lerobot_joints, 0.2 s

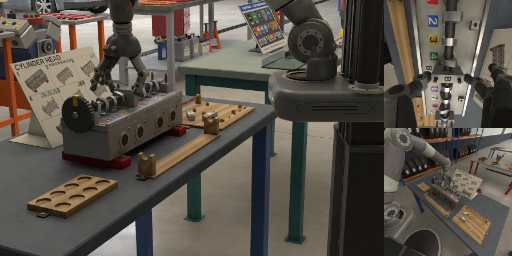R joints 9 32 -13 96 -10 60 -15, 604 -200 195, 1 -5 -100, 90 -42 3, 72, tips 0 -49 176, 30 100 174, 0 46 177, -30 107 170. Torso joints 806. Base. Camera 327 1646 614, 3 -96 -29, -100 -3 -1
{"j1.pos": 9.2, "j2.pos": 32.3, "j3.pos": -13.1, "j4.pos": 96.0, "j5.pos": -10.0, "j6.pos": 59.7, "j7.pos": -14.8, "grip.pos": 47, "thumb_x.pos": 0.0, "thumb_y.pos": -49.0, "thumb_z.pos": 175.6, "index_x.pos": 30.3, "index_y.pos": 99.7, "index_z.pos": 174.0, "middle_x.pos": 0.0, "middle_y.pos": 45.9, "middle_z.pos": 177.1, "ring_x.pos": -30.3, "ring_y.pos": 107.4, "ring_z.pos": 170.0, "t1.pos": 806.4, "forward.pos": 0.0, "left.pos": 0.0, "turn_left.pos": 0.0}

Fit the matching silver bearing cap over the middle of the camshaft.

{"j1.pos": 9.2, "j2.pos": 32.2, "j3.pos": -13.1, "j4.pos": 96.0, "j5.pos": -10.0, "j6.pos": 59.8, "j7.pos": -14.8, "grip.pos": 47, "thumb_x.pos": 0.0, "thumb_y.pos": -50.1, "thumb_z.pos": 175.5, "index_x.pos": 30.3, "index_y.pos": 100.0, "index_z.pos": 174.1, "middle_x.pos": 0.0, "middle_y.pos": 46.2, "middle_z.pos": 178.0, "ring_x.pos": -30.3, "ring_y.pos": 108.8, "ring_z.pos": 169.4, "t1.pos": 806.4, "forward.pos": 0.0, "left.pos": 0.0, "turn_left.pos": 0.0}
